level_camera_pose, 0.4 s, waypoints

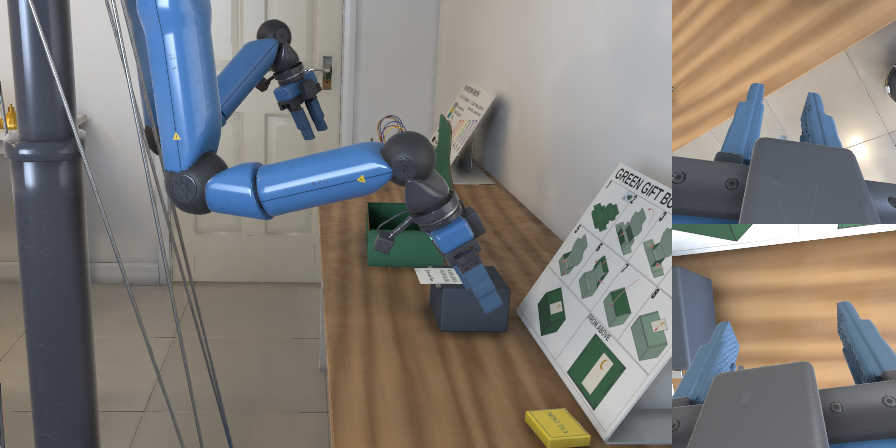R 217 390 1076, 51 86 7, 12 1 -99, 85. L -42 274 1782, 40 91 12, -62 36 -70, 34. Base. Camera 1304, 1 27 96, 100 -2 0
R554598519551586507512501401085 L490569695540591512438536430034 B500500500

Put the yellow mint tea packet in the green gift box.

R561607481555583510517500401085 L490569695540591512438537430034
